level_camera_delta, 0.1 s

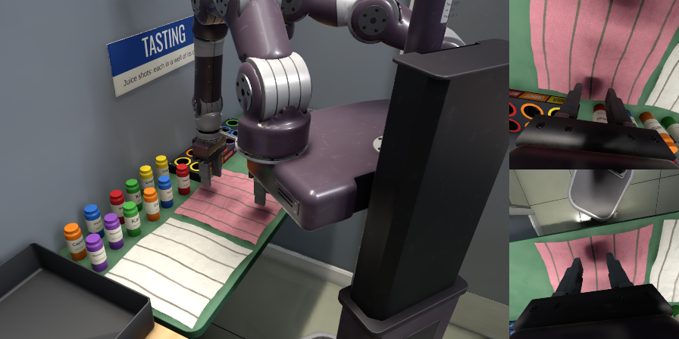R 37 643 880, 0 100 0, -45 0 -89, 44. L -112 643 961, 0 100 0, -46 0 -89, 44. Base. Camera 706, 1 54 84, 100 -2 0

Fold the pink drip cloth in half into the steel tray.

R501508500500500500500 L500508502 B500500500
